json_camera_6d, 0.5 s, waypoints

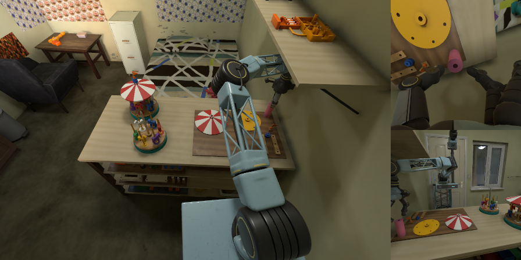R 510 -189 1090, 1 58 81, 43 -74 52, 52, tips 0 -38 176, 30 125 157, 0 37 178, -30 125 156. Camera 897, 0 -61 -79
{"arm": {"position": [0.510, -0.189, 1.090], "rotation": [-0.903, -0.342, 0.259, 0.429, -0.740, 0.518], "gripper": 0.052, "thumb": [0.000, -0.038, 0.176], "index": [0.030, 0.125, 0.157], "middle": [0.000, 0.037, 0.178], "ring": [-0.030, 0.125, 0.156]}}

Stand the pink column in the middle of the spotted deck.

{"arm": {"position": [0.510, -0.169, 1.116], "rotation": [-0.903, -0.342, 0.259, 0.429, -0.740, 0.519], "gripper": 0.042, "thumb": [0.000, -0.033, 0.176], "index": [0.030, 0.125, 0.157], "middle": [0.000, 0.032, 0.178], "ring": [-0.030, 0.126, 0.156]}}
